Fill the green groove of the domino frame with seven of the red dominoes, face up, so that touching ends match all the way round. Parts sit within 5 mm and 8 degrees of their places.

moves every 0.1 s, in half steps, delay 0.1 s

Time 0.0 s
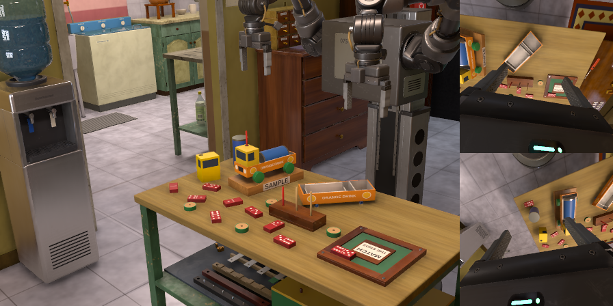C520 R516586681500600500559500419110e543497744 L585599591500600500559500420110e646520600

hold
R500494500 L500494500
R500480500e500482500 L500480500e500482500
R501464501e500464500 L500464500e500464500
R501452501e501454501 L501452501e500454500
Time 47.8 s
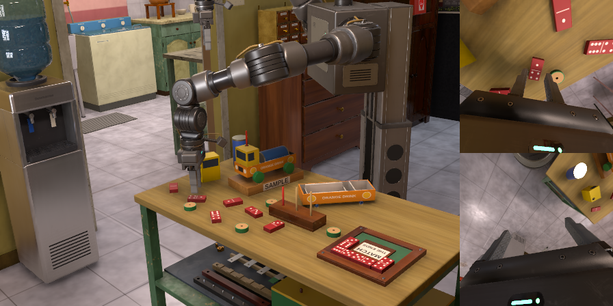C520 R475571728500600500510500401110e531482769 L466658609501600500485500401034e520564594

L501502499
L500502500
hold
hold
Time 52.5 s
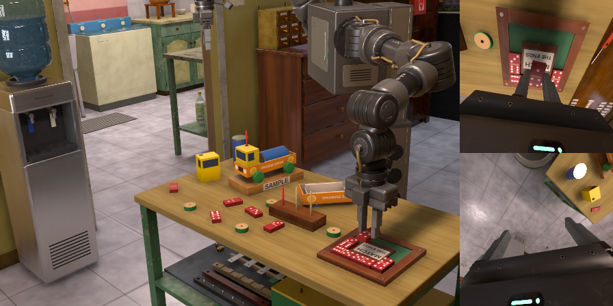C520 R476571728500600500510500401110e531482769 L574651518500600500563500423025e615562558

L549524484499490501500
L528526491
L510518496500496500500
L503510500
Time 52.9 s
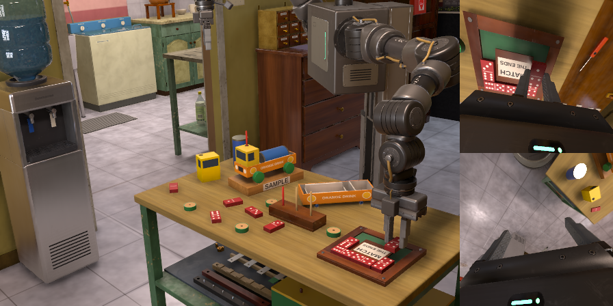C520 R476571728500600500510500401110e530481769 L586656514500600500569500427025e620561559

L499504501500500500500
hold
hold
hold
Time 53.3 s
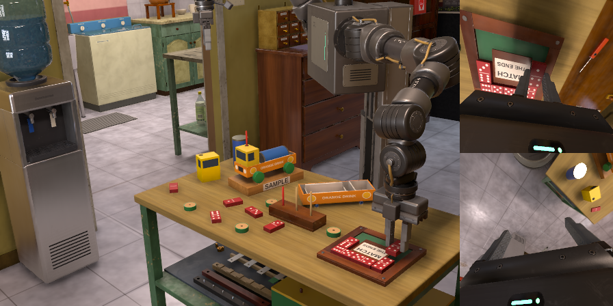C520 R476571728500600500510500401110e530481769 L587657514500600500569500428025e619561559

hold
L500506500
L501514501
L500516500
L499516499
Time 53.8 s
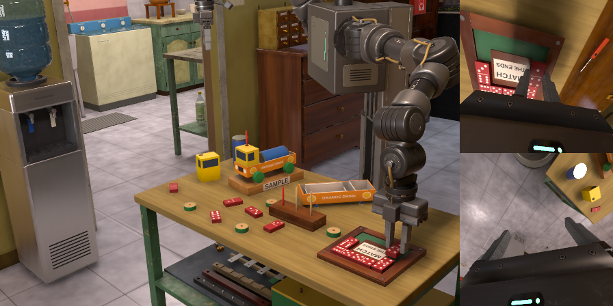C520 R476571728500600500510500401110e530481769 L587659514500600500569500428025e619562558

L499514499
L497510500
L499504501
hold
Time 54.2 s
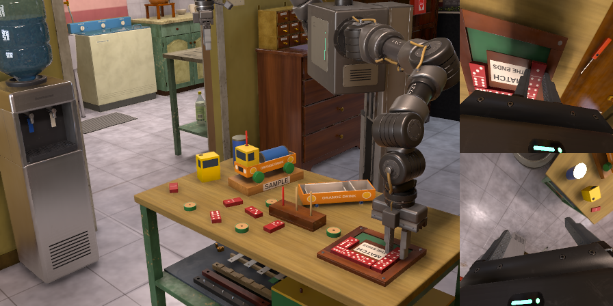C520 R476571728500600500510500401110e530481769 L586662514500600500569500428025e617562558

hold
hold
L500500500500500500521
hold
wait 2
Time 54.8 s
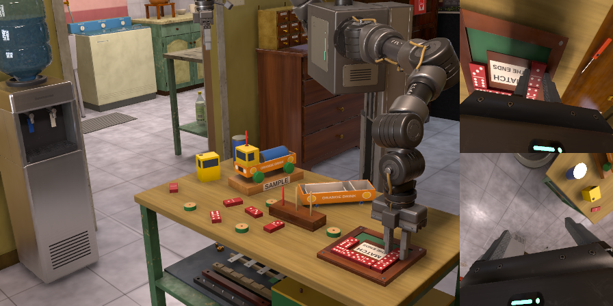C520 R476571728500600500510500401110e530481769 L586662514500600500569500428034e617562558

hold
hold
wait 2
L500486500
L497472503
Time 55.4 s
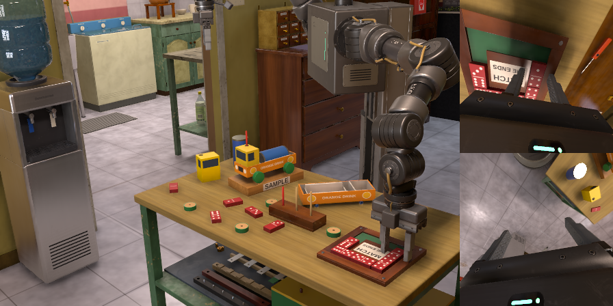C520 R476571728500600500510500401110e530481769 L586662514500600500569500428046e617562558

L485462513
L468458524500502500500
L444464540
L425476553500502500500
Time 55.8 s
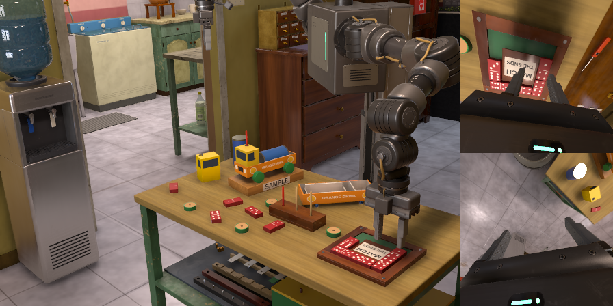C520 R476570728500600500510500401110e530481769 L583655516500600500569500427046e619561559

L416486557500504500500
L414492559
L416496560
L417496559500502500500
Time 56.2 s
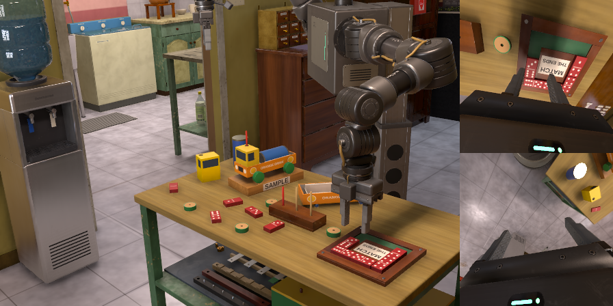C520 R475571728500600500510500401110e530481769 L564651529500600499567500426046e614561558

L417498559500504500500
L416500560
L416502560503502500500
L414504561503504500500
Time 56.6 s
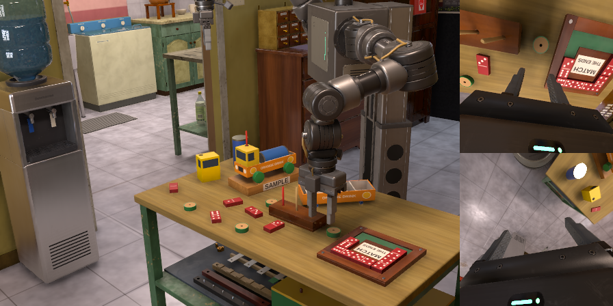C520 R476571728500600500510500401110e530481769 L546651542500600499566499425046e603562556

L417506559
L418508557500502500500
L425514553500502500500
L438520546e435504509
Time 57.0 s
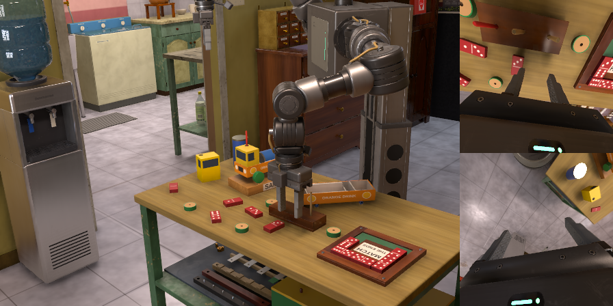C520 R476571728500600500510500401110e530481769 L528652554500600500564500423046e587563556

L459524530500502500500
L477524514
L494520506
L499510501
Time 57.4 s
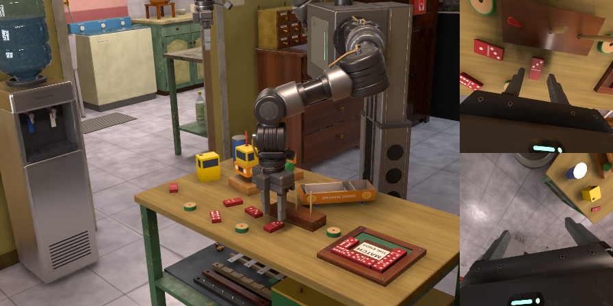C520 R475571728500600500510500401110e530481769 L520658560501600500564499423046e576565558

hold
hold
hold
hold
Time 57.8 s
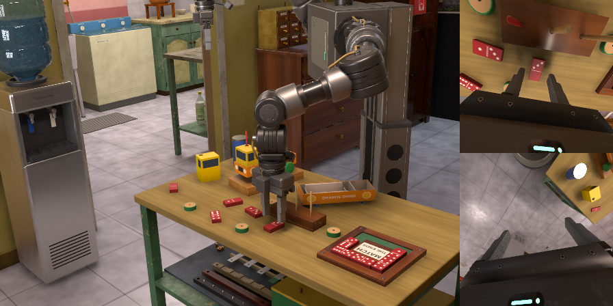C520 R476571728500600500510500401110e530481769 L520658560501600500564500423046e575565558

hold
L501510501
L501520501
L500524500
L500520500
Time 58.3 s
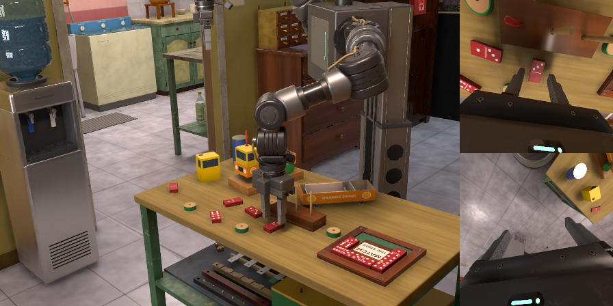C520 R476571728500600500510500401110e530481769 L520661560501600500564500423046e575566558

L500516500
L501510499499500501460
L500504500499500501460
L501502501500500500460
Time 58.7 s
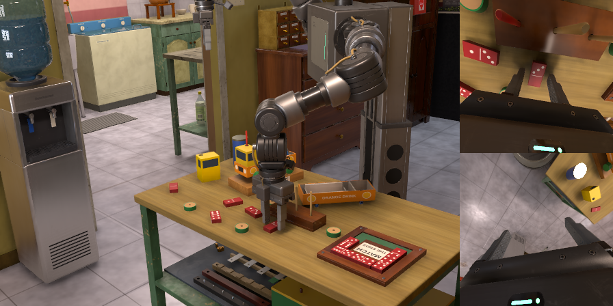C520 R475571728500600500510500401110e530481769 L520664560500600500564500423046e574567559

L500500500500500500464
hold
hold
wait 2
L501486501
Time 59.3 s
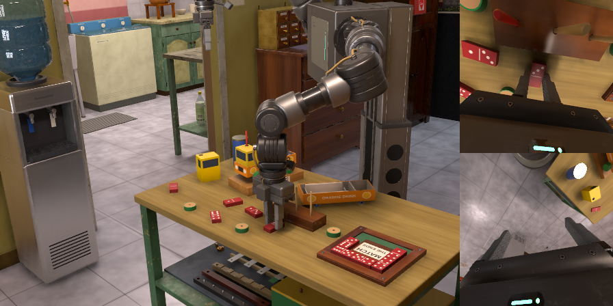C520 R476571728500600500510500401110e530481769 L520664560500600500564500423025e574567559

L500474500500502500500
L500470497500512500500
L501472493500522500500
L504476487500530500500
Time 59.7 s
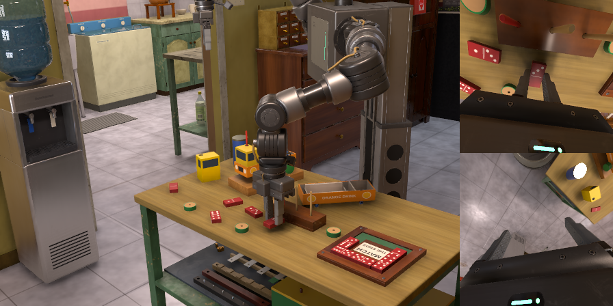C520 R476571728500600500510500401110e530481769 L520660560500600500561500421025e575566558

L506478480500534500500
L507482473500536500500
L510486470500538500500
L510488470500538500500
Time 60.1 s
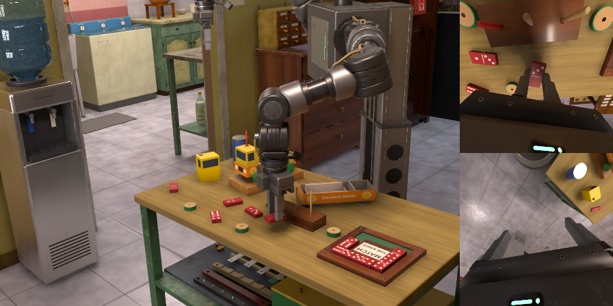C520 R476571728500600500510500401110e530481769 L521656556500600500543500410025e578564558

L510488470500538500500
L510490470499538499500
L511492469499538499500
L513492470500536500500
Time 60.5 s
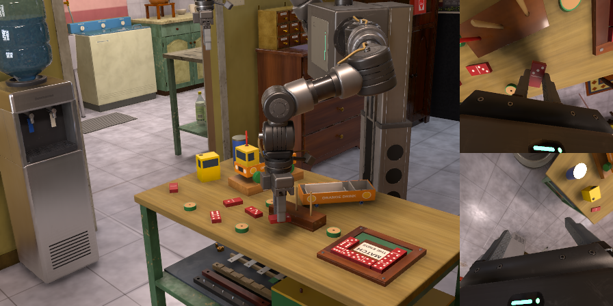C520 R476571728500600500510500401110e530481769 L523653549500600500512500401025e580564557

L514492472500538500500
L514494472500538500500
L517494472500538500500
L518494473500538500500
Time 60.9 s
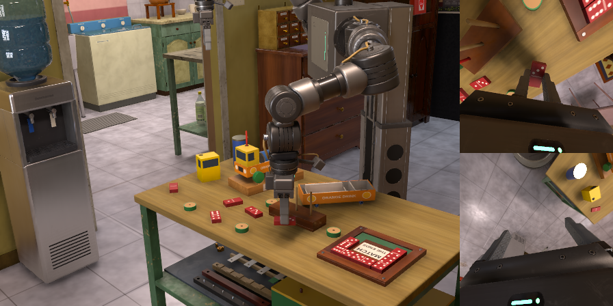C520 R476571728500600500510500401110e530481769 L526652543500600500484500401025e581563557

L518494473499538499500
L520494474499538499500
L522496474499538501500
L525496477499536501500
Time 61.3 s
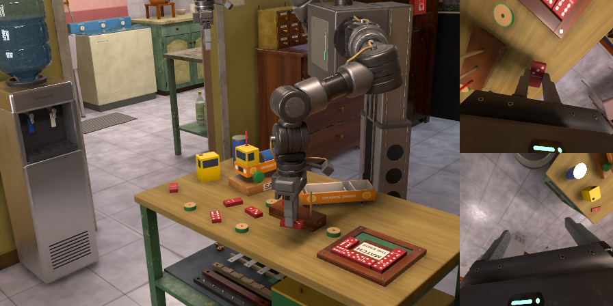C520 R476571728500600500510500401110e530481769 L530651538500600500461500408025e584563557

L527496479500538500500
L527496481500538500500
L527496484500538500500
L528496486500538500500
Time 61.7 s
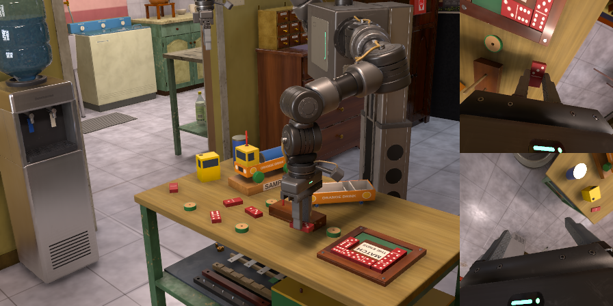C520 R476571728500600500510500401110e530481769 L536650532500600500434500425025e588562556

L531498488500536500500
L532498493500536500500
L534498494500538500500
L534498497500538500500
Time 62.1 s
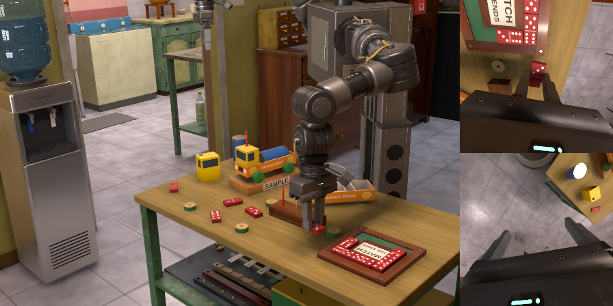C520 R476571728500600500510500401110e530481769 L542650529500600500416500446025e593562556

L533498498499538499500
L533500501499538499500
L534500503500538500500
L533498507500538500500e534504503
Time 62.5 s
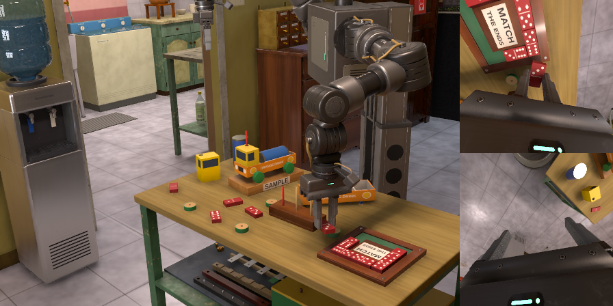C520 R476571728500600500510500401110e530481769 L549649529500600500404500472025e600562556

L533498507500536500500e533506504
L533500510500536500500e534504505
L531500511500538500500e534504505
L531502511500538500500e534502505
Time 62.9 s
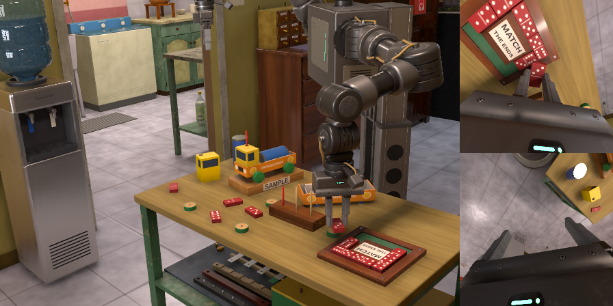C520 R476571728500600500510500401110e531482769 L555649530500600500400500496025e608563556

Re499500501 L531502511500538500500e531492505
L531504514501536499500e528484505
L530504515501536499500e525482503
L527504515500538500500
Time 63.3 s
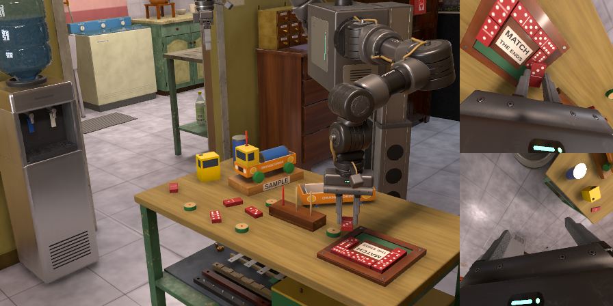C520 R476571728500600500510500401110e530482769 L563650533500600500404500528025e614561558

L530506515500538500500
L528510517501538501500
L527512515501536501500
L521514513500534500500
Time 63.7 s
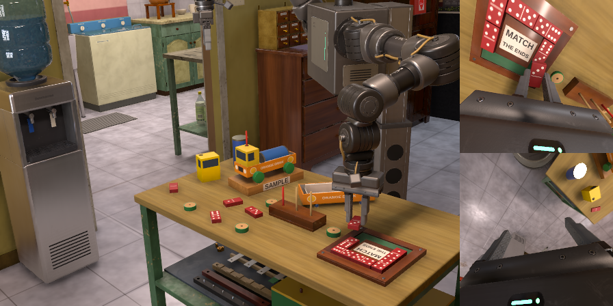C520 R476571728500600500510500401110e530482769 L569652536500600500415500553025e620559559

L516516510500528500500
L507516507500520500500
L503516503500514500500
L501512501
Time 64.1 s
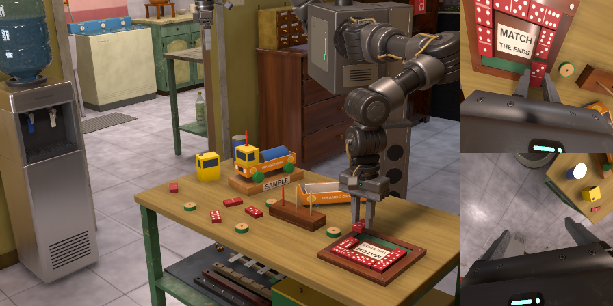C520 R476571728500600500510500401110e530482769 L573655538500600500428500570025e622558560

L500508500
hold
hold
hold
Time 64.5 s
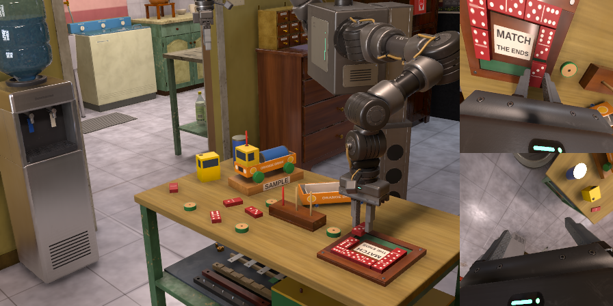C520 R476571728500600500510500401110e530482769 L573657538500600500431500572025e622558559

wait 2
L500508500
L500516500
L499514499
L499510499
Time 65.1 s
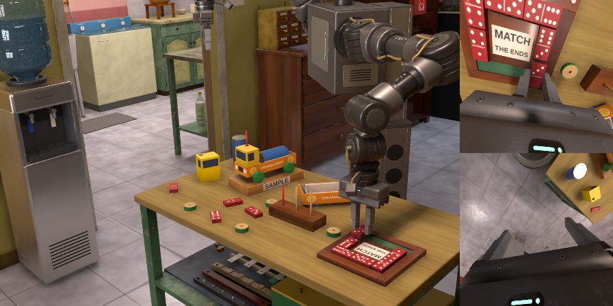C520 R476571728500600500510500401110e530482769 L573659538500600500431500572025e621559559

L499508499
L500508500
L500508500
L500508500
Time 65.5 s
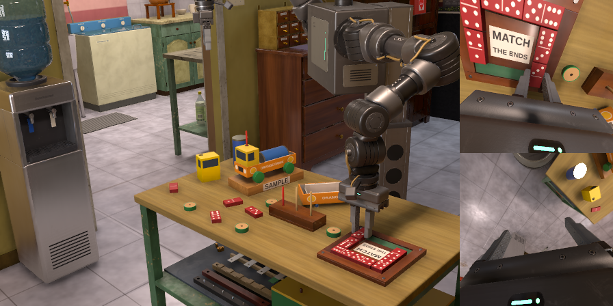C520 R476571728500600500510500401110e530482769 L572661538500600500431500572025e620559559

hold
hold
L501500501499502501521
hold
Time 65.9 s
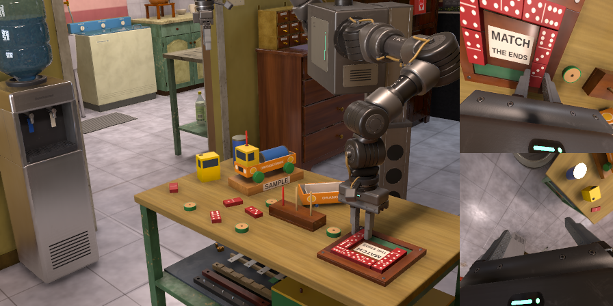C520 R476571728500600500510500401110e530482769 L572662538500600500431500572025e619559559

hold
hold
hold
hold
hold
